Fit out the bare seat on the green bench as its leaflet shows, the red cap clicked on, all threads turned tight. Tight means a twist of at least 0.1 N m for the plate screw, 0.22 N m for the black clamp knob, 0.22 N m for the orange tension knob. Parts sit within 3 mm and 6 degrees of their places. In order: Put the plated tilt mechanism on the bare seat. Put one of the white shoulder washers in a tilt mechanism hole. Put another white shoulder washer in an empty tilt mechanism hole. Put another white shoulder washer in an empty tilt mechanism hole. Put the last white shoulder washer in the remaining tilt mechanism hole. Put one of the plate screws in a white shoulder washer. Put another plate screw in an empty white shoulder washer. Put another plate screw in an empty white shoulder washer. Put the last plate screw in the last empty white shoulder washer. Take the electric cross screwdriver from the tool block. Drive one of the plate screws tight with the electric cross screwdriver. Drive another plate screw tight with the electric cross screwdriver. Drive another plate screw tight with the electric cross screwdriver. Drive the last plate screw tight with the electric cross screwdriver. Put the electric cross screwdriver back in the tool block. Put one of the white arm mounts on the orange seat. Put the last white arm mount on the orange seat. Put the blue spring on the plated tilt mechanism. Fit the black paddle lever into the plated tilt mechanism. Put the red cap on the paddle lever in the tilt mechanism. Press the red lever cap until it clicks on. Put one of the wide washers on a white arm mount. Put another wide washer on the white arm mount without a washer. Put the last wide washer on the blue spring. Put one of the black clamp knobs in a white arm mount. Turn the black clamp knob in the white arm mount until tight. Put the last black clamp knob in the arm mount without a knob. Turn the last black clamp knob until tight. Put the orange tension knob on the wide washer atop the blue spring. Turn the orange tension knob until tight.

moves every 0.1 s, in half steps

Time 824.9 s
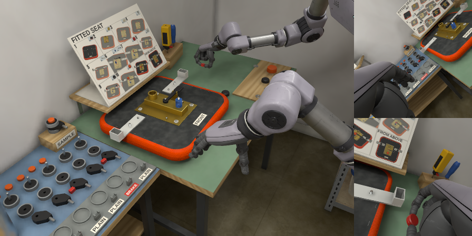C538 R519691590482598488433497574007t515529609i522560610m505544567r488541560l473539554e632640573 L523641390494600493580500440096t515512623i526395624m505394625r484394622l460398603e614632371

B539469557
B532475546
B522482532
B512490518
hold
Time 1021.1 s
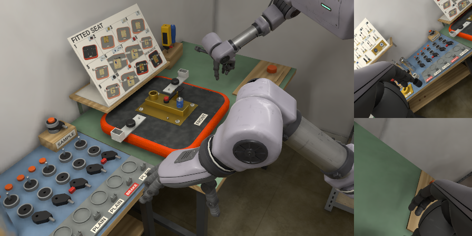C538 R548694578501600500562500579046t515516624i523578625m505577626r489540566l473538559e604608558 L503621347496600492587500451096t515512623i526395624m505394625r484394622l460398603e596612342

B444507502
B451507501
B461506501
B473504501
B486502500
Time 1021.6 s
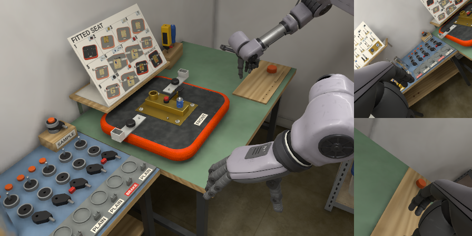C538 R572694580501600500561499579046t515516624i523578625m505577626r489540566l473538559e628607560 L528621349496600492587500451096t515512623i526395624m505394625r484394622l460398603e620612344

hold
hold
hold
hold
hold
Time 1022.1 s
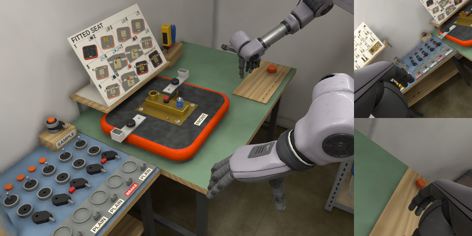C538 R573694580500600500561500579046t515516624i523578625m505577626r489540566l473538559e629608560 L529621349496600492587500451096t515512623i526395624m505394625r484394622l460398603e621612345

hold
R503500504
R517502517500502500500t500496500i500503500m500504499
R535504537500504500500t500493500i501507500m500507499
R555506558500506500500t500490500i501510500m500510500
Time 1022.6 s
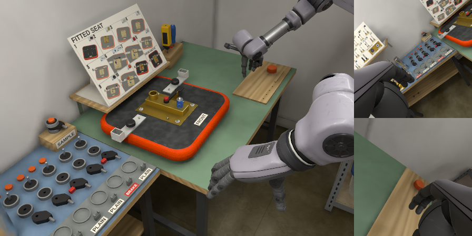C538 R578695585500600500563500578056t515512625i524582625m505582625r489540566l473538559e630604563 L529621349496600492587500451096t515512623i526395624m505394625r484394622l460398603e621612344

R567508572500506500500t500492500i501508500m500508500
R574510576500508500500
R577512580500508500500
R574512578500508500500
R577512580500508500500
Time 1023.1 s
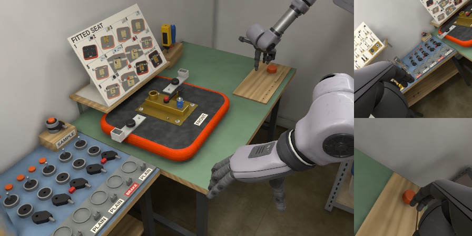C538 R598698606500600500568500573068t515505625i524588625m505589625r489540566l473538559e633590574 L529621349496600493587500451096t515512623i526395624m505394625r484394622l460398603e621612344

R576512578500508500500
R574514578500508500500
R567514568500508500500
R557516557500506500500
R539516540502504500500
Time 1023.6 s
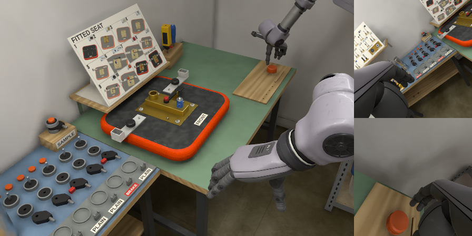C538 R616702624500600499573500568068t515505625i524588625m505589625r489540566l473538559e634588575 L529621349496600492587500451096t515512623i526395624m505394625r484394622l460398603e621612344

R524514524
R512508512
R505504505500500500500
R502502502
hold
hold
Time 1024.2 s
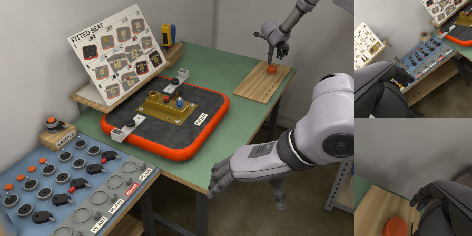C538 R618704627500600500573500568068t515505625i524588625m505589625r489540566l473538559e634590573 L529621349496600492587500451096t515512623i526395624m505394625r484394622l460398603e621612345

hold
R495520505
R491542508500502500500
R492550503
R496542501
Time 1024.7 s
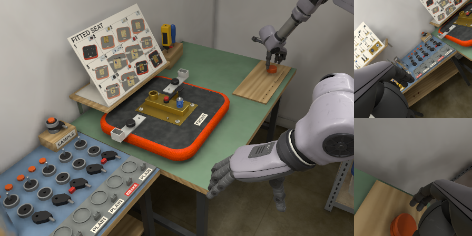C538 R617712628500600499574500567068t515505625i524588625m505589625r489540566l473538559e630600568 L529621349496600492587500451096t515512623i526395624m505394625r484394622l460398603e621612345

R498534502
R498528500
R500518498
hold
hold
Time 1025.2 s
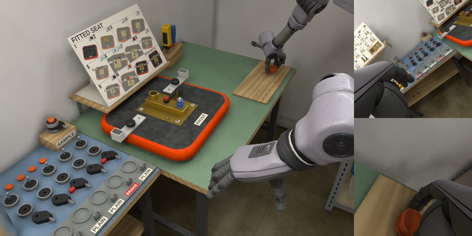C538 R617717628500600500574500567068t515505625i524588625m505589625r489540566l473538559e624607562 L529621349496600492587500451096t515512623i526395624m505394625r484394622l460398603e621612345

hold
Rt500502500i500498500m500498500
Rt500505500i500495500m500495500
Rm500495500
Rt500504500i500495500m500495500
Rt500504500i500495500m500495500
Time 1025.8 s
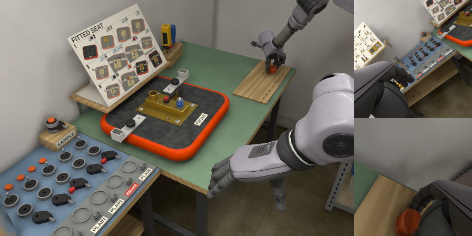C538 R617717628500600500574500567057t515510625i524583625m505583625r489540566l473538559e624607562 L529621349496600492587500451096t515512623i526395624m505394625r484394622l460398603e621612345

Rt500504500i500495500m500495500
Rt500504500i500495500m500495500
Rt500504500i500495500m500495500
Rt500504500i500495500m500495500
Rt500499500i500499500m500495500
Rt501508499i500497499m500497499r500500499
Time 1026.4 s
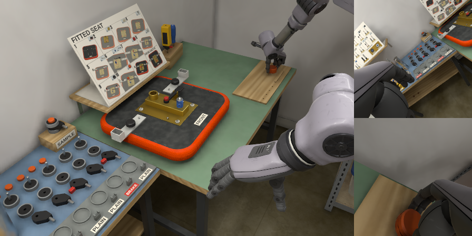C538 R617717628500600500574500567047t515514625i523576626m505576625r489540566l473538559e624607562 L529621349496600492587500451096t515512623i526395624m505394625r484394622l460398603e621612345

Rt501518497i499493499m500494498r500500497l500500497
Rt502525495i499489498m500491497
Rr500500497
Rt502524495i499487498m500488497r500500497l500500498
Rr500500497l500500498
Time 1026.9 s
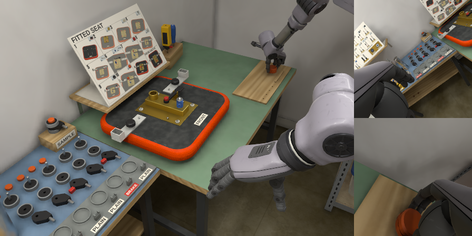C538 R617717628500600500574500567044t515517624i523576625m505576625r489540562l473538556e624607562 L529621349496600492587500451096t515512623i526395624m505394625r484394622l460398603e621612345

Rr500500497l500500498
R500498500
R500486500r500501497l500501498
R496472499500498500500
R477464484500488500500
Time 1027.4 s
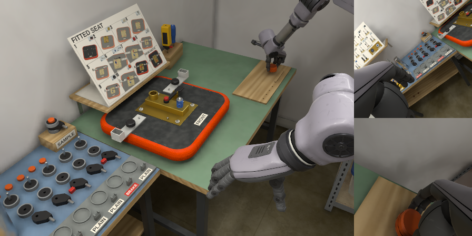C538 R617714628500600500574500568044t514516624i523575625m505575625r488541558l473538553e627603565 L529621349496600492587500451096t515512623i526395624m505394625r484394622l460398603e621612345

R453462463500478500500r500501498l500501498
R436464444500472500500
R422464434498466500500
R417466431498462500500r500502499l500501499
R417470433500462500500
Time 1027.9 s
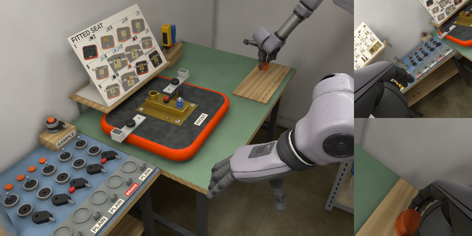C538 R599704614501600500553499585044t514516624i523575625m505575625r488542556l472540551e635594570 L529621349496600492587500451096t515512623i526395624m505394625r484394622l460398603e621612345

R413470430500460502500
R415472430498462500500
R415472430498462500500
R415474431498462500500
R413474430500460502500
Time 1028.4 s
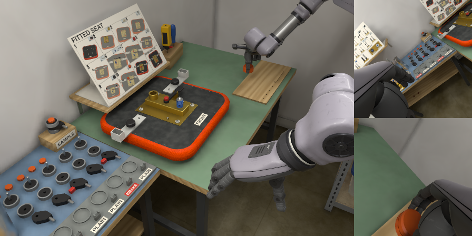C538 R576696595500600500519500598044t514516624i523575625m505575625r488543555l472540551e635597568 L529621349496600492587500451096t515512623i526395624m505394625r484394622l460398603e621612345

R415474431500462502500
R417476431500462500500
R415476430498462500500
R417476431498462500500
R413474430500460500500
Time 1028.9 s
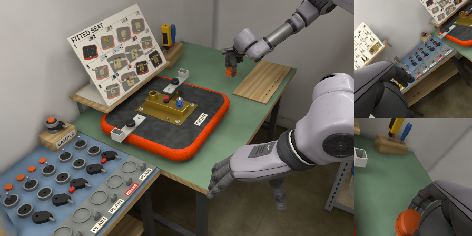C538 R553689576500600500483500599044t514516624i523575625m505575625r488543555l472540551e632607559 L529621349496600492587500451096t515512623i526395624m505394625r484394622l460398603e621612345

R415476431500462500500
R412476428498462502500
R415478430498462502500
R415478430500460500500
R415478430500460500500
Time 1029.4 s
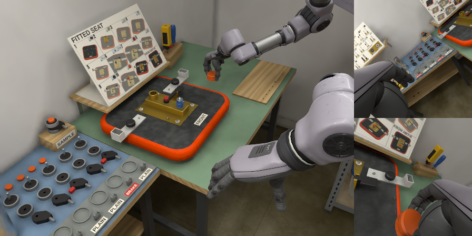C538 R530683558501600500450500586044t514516624i523575625m505575625r488543555l472540551e623619546 L529621349496600492587500451096t515512623i526395624m505394625r484394622l460398603e621612345

R415478430500462502500
R415478430500462502500
R417480431498462500500
R422484436498464500500
R434488446500470500500
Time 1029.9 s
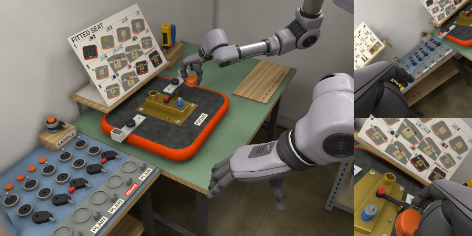C538 R507677539500600500423500564044t514516624i523575625m505575625r488543555l472540551e608627531 L529621349496600492587500451096t515512623i526395624m505394625r484394622l460398603e621612345

R455496461500478500500
R469500475500486502500
R486502488t504524495
R493502495498496500500
R498500498
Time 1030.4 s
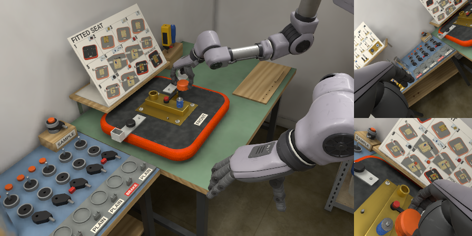C538 R500677533500600500416500554044t516516624i523575625m505575625r488543555l472540551e603628526 L529621349496600492587500451096t515512623i526395624m505394625r484394622l460398603e621612345

R500500500500500500500
hold
R500500500
R498500498
R492508487t501524495
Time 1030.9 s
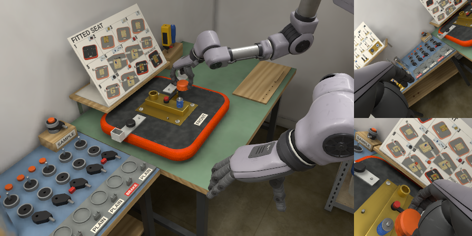C538 R500677533500600500416500554044t516516624i523575625m505575625r488543555l472540551e602628526 L529621349496600492587500451096t515512623i526395624m505394625r484394622l460398603e621612345

R486518476
R483524472498500500500
R486526478
R492522487
R497516496
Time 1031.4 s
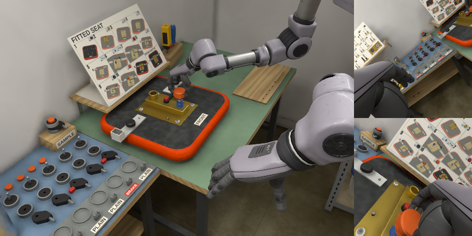C538 R496683528500600499416500554044t515516624i523575625m505575625r488543555l472540551e599629519 L529621349496600492587500451096t515512623i526395624m505394625r484394622l460398603e621612345

R500512500
R500508500
R500504500
R500502500
hold
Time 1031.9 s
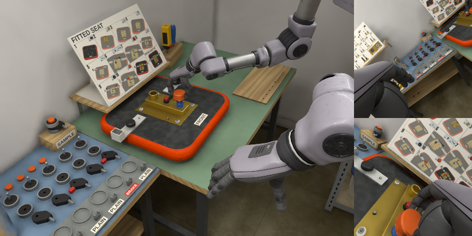C538 R496685528500600499416500554044t515516624i523575625m505575625r488543555l472540551e599629519 L529621349496600492587500451096t515512623i526395624m505394625r484394622l460398603e621612345

hold
R500500500500526500500
R500500500500558500500
R500500500500588498500
R500500500500606498500
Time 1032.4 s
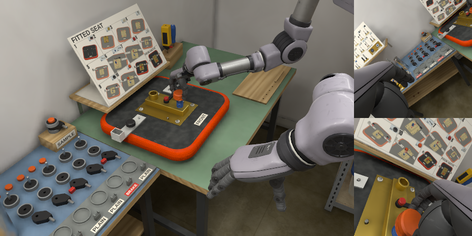C538 R496685528500600498450501587044t515516624i523575625m505575625r488543555l472540551e592629512 L529621349496600492587500451096t515512623i526395624m505394625r484394622l460398603e621612345

R500500500502614500500
R500500500502618500500
R500500500502618498500
R500500500500612498500
R500500500500594498500
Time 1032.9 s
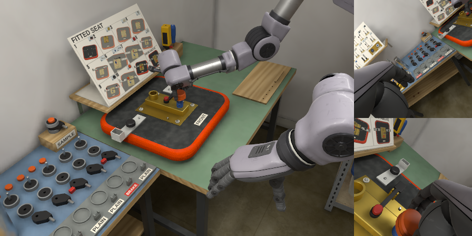C538 R496685528499600500549501587044t514516624i523575625m505575625r488543555l472540551e566621503 L529621349496600492587500451096t515512623i526395624m505394625r484394622l460398603e621612345

R502498500500568498500
R500498500500538498500
R500500500
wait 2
Rt502512498i499493499m500494498
Rt499500500i500499500m500499500
Rt500499500i500501500m500501500
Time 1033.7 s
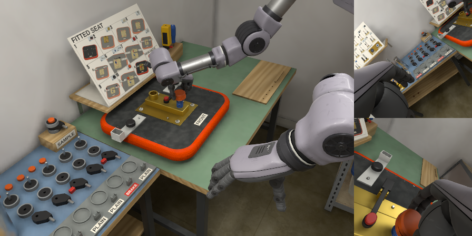C538 R496685528500600500568501573046t514515624i523576626m505576625r488543555l472540551e558616504 L529621349496600492587500451096t515512623i526395624m505394625r484394622l460398603e621612345

R500500498500502500500
R500500498t501500500i500501500m500501500
Rt500499500i500501500m500501500
Rt500495500i500505500m500505500
R500500500t500494500i501508500m500507500r500498505l500499504
Rt501496500i501506500r500497506l501497505
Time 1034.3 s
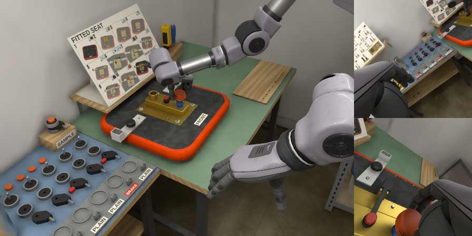C538 R496685528500600500569501572056t514510624i524582626m505581626r488543556l472540551e557616504 L529621349496600492587500451096t515512623i526395624m505394625r484394622l460398603e621612345

Rt501499500i500502500r500499505l501498506
Rr500499506l500499505
Rr500499505
R500500500500484500500l500500502
R500500500500460500500
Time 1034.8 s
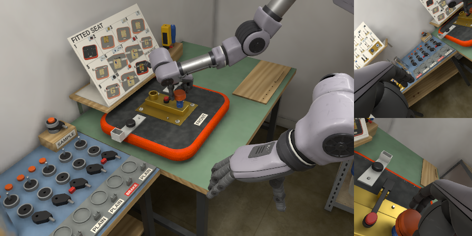C538 R496685528499600500566501575060t515509624i524584626m505584626r489540565l473538559e558617503 L529621349496600492587500451096t515512623i526395624m505394625r484394622l460398603e621612345

R502502500500432500500r500500501
R500502500500406500500
R500502500500390500500
R502500500500386502500
R502500500500388502500
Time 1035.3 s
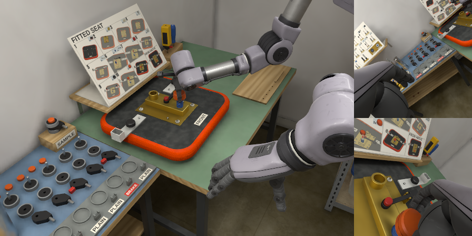C538 R496685528501600499487501599060t515509624i524584626m505584626r489540566l473538559e581627506 L529621349496600492587500451096t515512623i526395624m505394625r484394622l460398603e621612344

R500500500500384502500
R500500500498386502500
R500498502498386502500
R500498502498384502500
R498498500498386502500
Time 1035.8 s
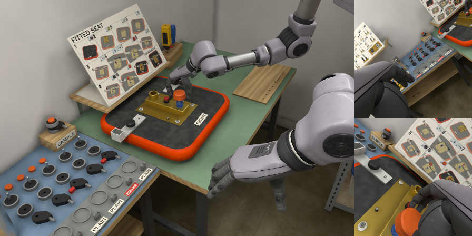C538 R497686528502600501407501536060t515509624i524584626m505584626r489540566l473538559e600629523 L529621349496600493587500451096t515512623i526395624m505394625r484394622l460398603e621612344

R498498500496388503500
R500498500496388503500
R498498502496392501500
R498498500498392498500
R496496499496390501500
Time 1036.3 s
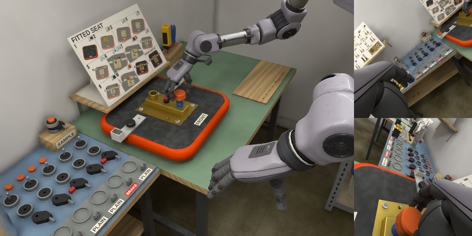C538 R497686528501600502421502439060t515509624i524584626m505584626r489540566l473538559e593621545 L529621349496600492587500451096t515512623i526395624m505394625r484394622l460398603e621612345

R498496498496388499500
R498496500496384499500
R498496498498386498500
R500498498498386498500
R500498498500386498500
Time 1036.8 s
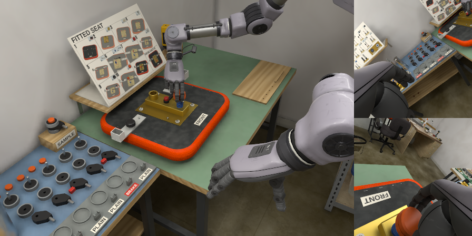C538 R496686528499600501513501401060t515509624i524584626m505584626r489540566l473538559e566614539 L529621349496600492587500451096t515512623i526395624m505394625r484394622l460398603e621612345

R499496496500384498500
R499496496501386496500
R501496496501392496500
R501494496502416498500
R504496497502440498500
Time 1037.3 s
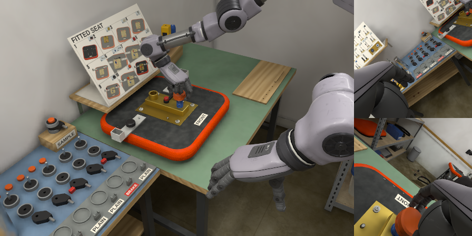C538 R496685527499600499589501454060t515509624i524584626m505584626r489540566l473538559e541601517 L529621349496600492587500451096t515512623i526395624m505394625r484394622l460398603e621612345

R502498500504472497500
hold
hold
hold
Rt500503500i500498500m500497500
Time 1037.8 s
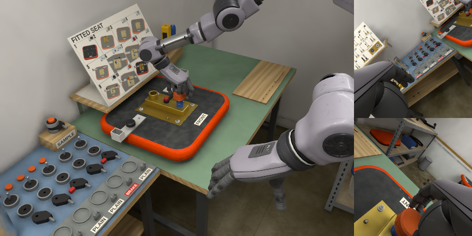C538 R497685528500600500594500466060t515509624i524584626m505584626r489540566l473538559e538599514 L529621349496600492587500451096t515512623i526395624m505394625r484394622l460398603e621612345

Rt500505500i500496500m500495500
Rt500505500i500495500m500495500
Rt500505500i500495500m500495500
Rt500504500i500495500m500495500
Rt500499500i500495500m500495500
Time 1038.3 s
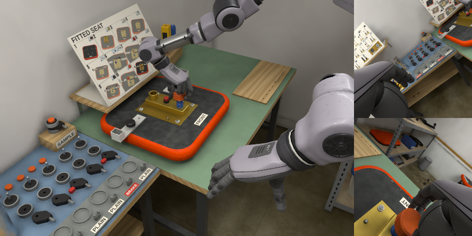C538 R496685528500600500594500466048t515515624i523578626m505577626r489540566l473538559e538599514 L529621349496600492587500451096t515512623i526395624m505394625r484394622l460398603e621612345

Ri500499500m500494500
Rt500507499i500497499m500497499r500500499
Rt501517498i500493499m500495498r500500497l500500498
Rt501524496i499488498m500490496
R500500500500510500500t502523496m500489497r500500497l500500497
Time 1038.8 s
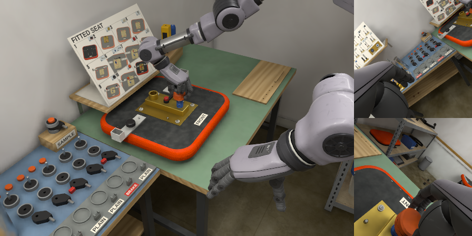C538 R496685527500600500594500465044t514516624i523576625m505575625r489540563l473538557e538599514 L529621349496600492587500451096t515512623i526395624m505394625r484394622l460398603e621612345

R500500500500534500500t502523495i499486497m500487496r500500497
R500500500498564500500l500500498
R500502502498590500500r500500497l500500498
R500502502500606500500l500500498
R498500502500612500500i499487498r500501497l500501498
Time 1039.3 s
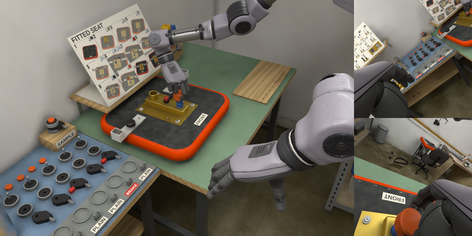C538 R496685528500600502546501411044t514517624i523576625m505575625r489540559l473538554e552609528 L529621349496600493587500451096t515512623i526395624m505394625r484394622l460398603e621612344

R500500502498616500500
R500500502496616503500t503523496r500501498l500501498
R500502502498616502500
R500502502498616502500r500501499l500501498
R500502502498616502500
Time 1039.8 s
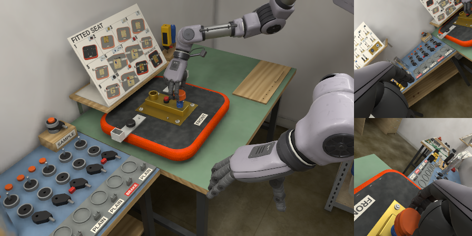C538 R496685528501600501445502417044t515517624i523576625m505575625r488542557l472539551e582617546 L529621349496600493587500451096t515512623i526395624m505394625r484394622l460398603e621612344

R500502500498614502500
R500502500498608502500
R502502500501610504500t502523495m500488497r500501499l500501500
R502502500503610504500
R500502500502612502500
